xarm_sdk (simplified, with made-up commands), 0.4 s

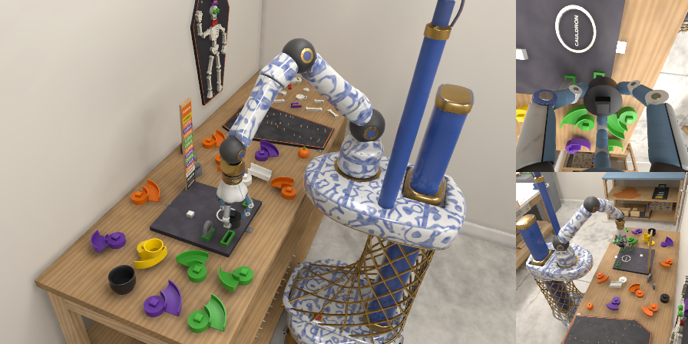R 373 348 106, 0 -1 -100, -92 40 0, 49, tips 0 -31 146, 29 16 146, -29 17 146. Base. Camera -29 1229 999, 28 -75 -59, -92 -38 5
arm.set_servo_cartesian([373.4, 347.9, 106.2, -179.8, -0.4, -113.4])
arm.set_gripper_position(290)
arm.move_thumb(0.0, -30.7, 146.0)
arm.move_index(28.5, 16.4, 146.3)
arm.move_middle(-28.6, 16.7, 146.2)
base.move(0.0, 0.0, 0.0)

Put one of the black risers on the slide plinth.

arm.set_servo_cartesian([478.0, 327.8, 128.4, -180.1, -0.5, -117.7])
arm.set_gripper_position(204)
arm.move_thumb(0.0, -4.9, 134.7)
arm.move_index(-4.9, -2.4, 127.8)
arm.move_middle(4.7, -2.1, 127.8)
base.move(0.1, 0.1, 0.0)
